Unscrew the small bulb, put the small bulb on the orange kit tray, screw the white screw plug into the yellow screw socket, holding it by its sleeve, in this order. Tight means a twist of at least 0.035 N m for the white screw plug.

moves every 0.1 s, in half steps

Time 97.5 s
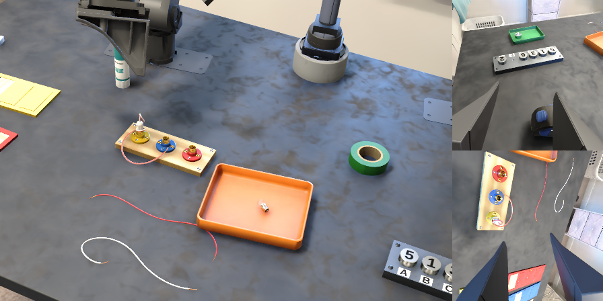C542 R480645452497583444516446418060 L621652420445543428430524568075

hold
hold
R500498500
hold
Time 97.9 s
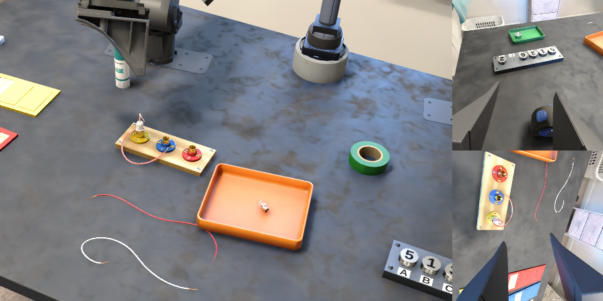C542 R480645452497583444516446418060 L621652420445543428430524568075

hold
hold
hold
hold
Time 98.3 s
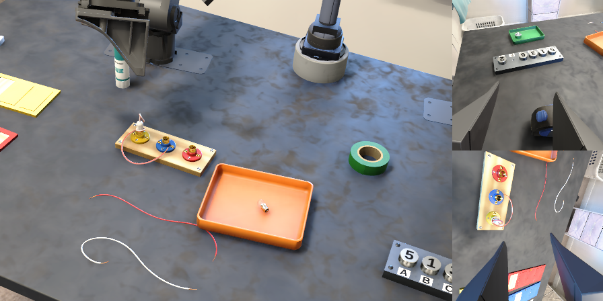C542 R480645452497583444516446418060 L621652420445543428430524568075

done
